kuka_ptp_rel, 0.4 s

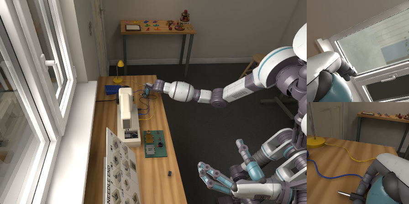R joints 35 29 12 73 -13 -68 93, 702 -738 0, 41 -9 -91, -14 -99 3, 3, tips 25 40 134, 27 71 136, 9 54 93. L joints 28 42 28 135 78 -63 99, 573 309 592, 37 -93 7, -90 -33 28, 119, tips 21 14 152, 30 -130 154, 6 -130 154. Torso joints 503. Base. Camera 858 675 1136, -13 -75 -65, -99 12 5

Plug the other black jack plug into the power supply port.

R: PTP_REL {A1 -0.08, A2 0.01, A3 0.05, A4 0.29, A5 0.04, A6 -0.21, A7 -0.07}
R: GRIP(0.0)
R: SET_thumb({thumb_x 1.1, thumb_y 6.8, thumb_z -4.0})
R: SET_index({index_x 1.7, index_y -8.9, index_z -4.8})
R: SET_middle({middle_x 0.0, middle_y 0.1, middle_z -5.0})
L: PTP_REL {A1 -0.04, A2 -0.02, A3 0.06, A4 0.00, A5 0.05, A6 -0.01, A7 -0.04}
